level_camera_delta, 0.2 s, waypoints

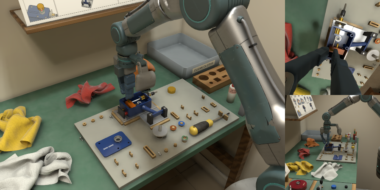R -49 599 790, 1 100 -2, 58 -3 -82, 12. Base. Camera 695, 0 60 80, 100 0 0

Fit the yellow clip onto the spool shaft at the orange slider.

R498500505502500502500
